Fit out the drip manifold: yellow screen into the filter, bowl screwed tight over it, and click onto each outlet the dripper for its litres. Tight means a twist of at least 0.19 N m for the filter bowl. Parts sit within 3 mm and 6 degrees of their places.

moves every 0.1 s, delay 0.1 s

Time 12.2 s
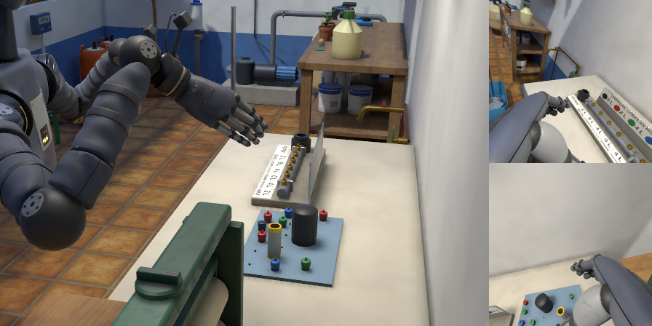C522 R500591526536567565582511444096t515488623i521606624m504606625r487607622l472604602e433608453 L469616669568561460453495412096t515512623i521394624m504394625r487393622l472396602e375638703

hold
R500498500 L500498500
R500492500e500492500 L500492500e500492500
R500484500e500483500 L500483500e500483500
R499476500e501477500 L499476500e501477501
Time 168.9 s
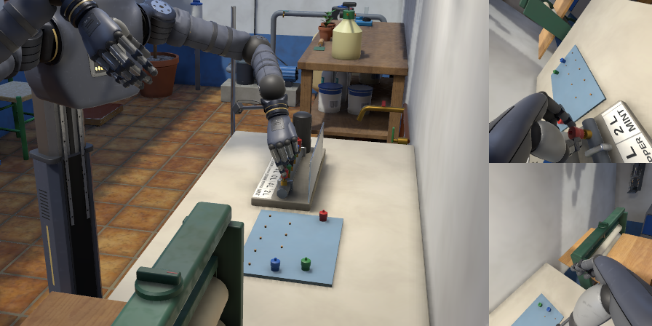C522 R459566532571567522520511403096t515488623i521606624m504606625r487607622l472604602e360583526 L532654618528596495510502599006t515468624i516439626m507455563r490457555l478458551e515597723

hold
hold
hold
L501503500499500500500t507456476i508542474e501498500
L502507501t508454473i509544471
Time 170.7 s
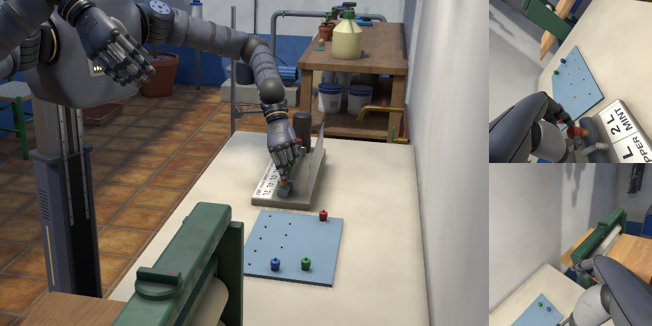C522 R458566532571567522520510403096t515488623i521606624m504606625r487607622l472604602e360583526 L532657619529595492510505599004t515465623i515437625m507455563r490457555l478458551e515598724

L500498499502500501500
L500497499501500500500
hold
R500500500
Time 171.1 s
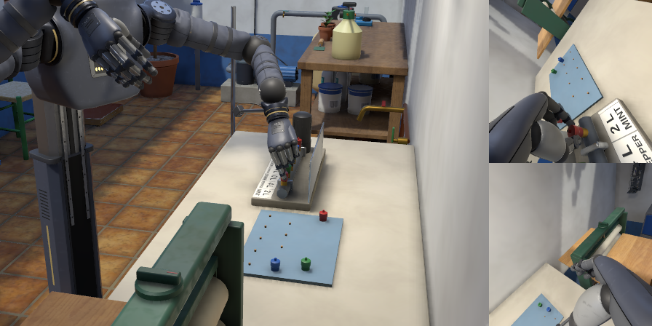C522 R459566532571567522520511403096t515488623i521606624m504606625r487607622l472604602e360583526 L532656619528596495510502599004t516465624i515436625m507455563r490457555l478458551e515597723

hold
Lt504466483i508539481
Lt501487496i502514496
L500498499t500501500i500499500
Lt500501500i500497500
Lt500502499i500496500
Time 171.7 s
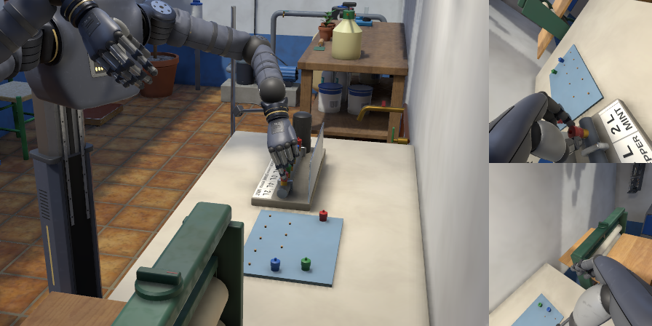C522 R459566532571567522520511403096t515488623i521606624m504606625r487607622l472604602e360583526 L532656619528596495510502599007t516467624i515436626m507455563r490457555l478458551e515597723

Lt500502499i500496500
Lt500514500i500489500m500501505r500502504l500502504
Lt499515500i500489500m500502507l500501503
Lt499511501i500493500m499502507r500502507l501502506
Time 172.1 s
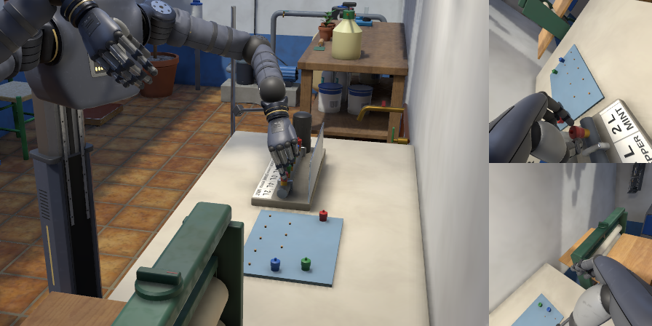C522 R459566532571567522520511403096t515488623i521606624m504606625r487607622l472604602e360583526 L532656619528596495510502599015t516472624i515430626m507455564r490457556l478459551e515597723

Lm499500506l501501503
Lt500501500m500500505r500500502
Lr500500502l500500502
Lr500501503
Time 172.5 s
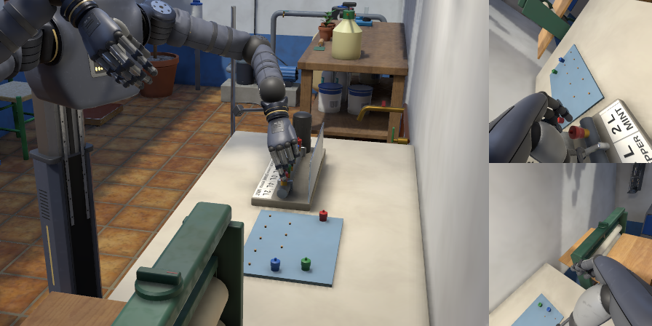C522 R459566532571567522520511403096t515488623i521606624m504606625r487607622l472604602e360583526 L532656619528596495510502599029t515483625i515423626m506457573r490459563l478461556e515597723

hold
L500499500r500500502l501500502
L500492500r500500501
L499483501
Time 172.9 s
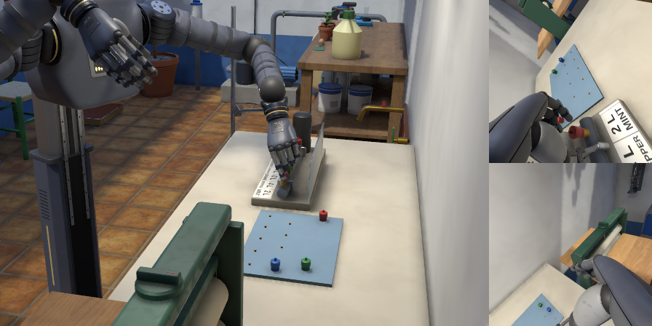C522 R459566532571567522520511403096t515488623i521606624m504606625r487607622l472604602e360583526 L532656619528596495510502599028t515483624i515423626m507457574r490460566l478461558e515597723

L497473503
L493465505
L488462510
L483462514
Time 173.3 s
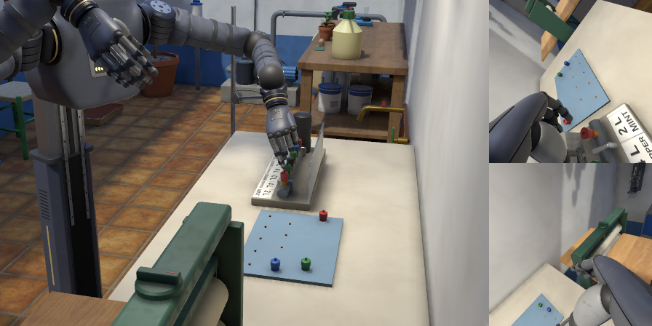C522 R459566532571567522520511403096t515488623i521606624m504606625r487607622l472604602e360583526 L530643620529596495510502599028t515483624i515423626m507457574r490460566l479461560e516591727

L479465518
L478469518
L481476516
L486483512
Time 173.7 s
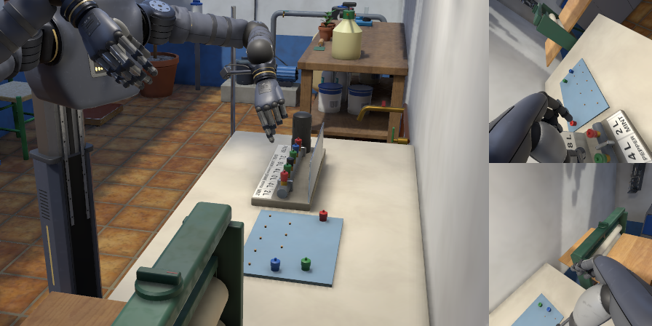C522 R459566532571567522520511403096t515488623i521606624m504606625r487607622l472604602e360583526 L522630627529596495510502599028t515483624i515423626m507457574r490460566l479461560e514587732

L492492506
hold
hold
hold
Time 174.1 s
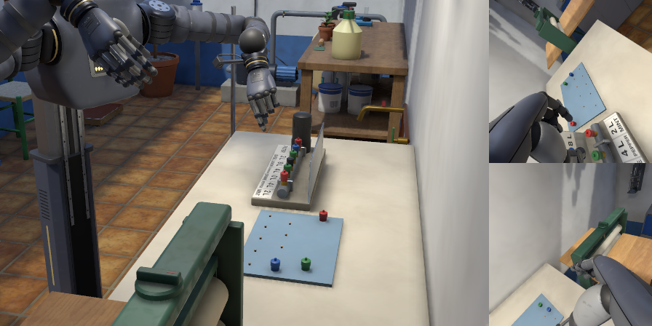C522 R459566532571567522520511403096t515488623i521606624m504606625r487607622l472604602e360583526 L518626630529596495510502599028t515483624i515423626m507457574r490460566l479461560e513584735

hold
hold
L500499500
hold
hold
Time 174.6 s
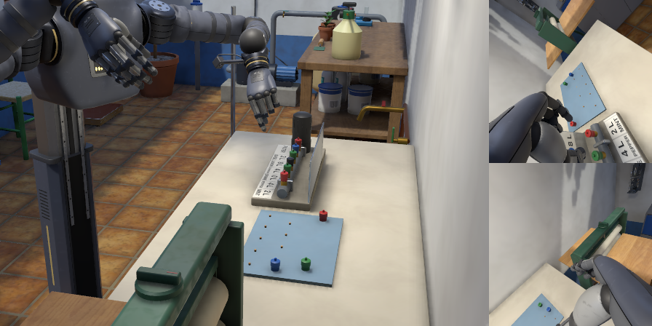C522 R459566532571567522520511403096t515488623i521606624m504606625r487607622l472604602e360583526 L518626630528596495510502599028t515483624i515423626m507457574r490460566l479461560e513584735

hold
hold
hold
hold
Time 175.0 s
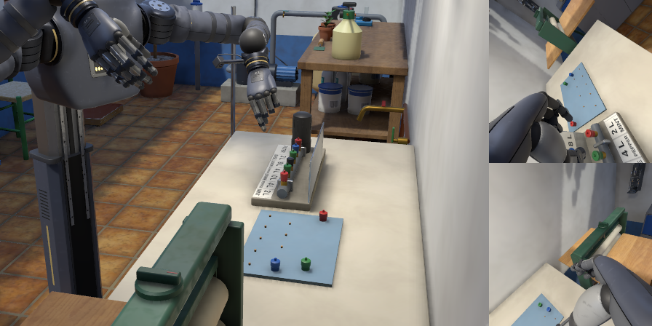C522 R459566532571567522520511403096t515488623i521606624m504606625r487607622l472604602e360583526 L518626630528596495510502599028t515483624i515423626m507457574r490460566l479461560e513584735

hold
hold
hold
hold
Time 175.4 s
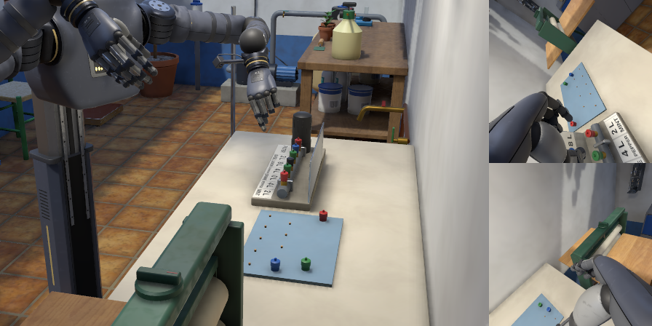C522 R459566532571567522520511403096t515488623i521606624m504606625r487607622l472604602e360583526 L518626630528596495510502599028t515483624i515423626m507457574r490460566l479461560e513584735

done
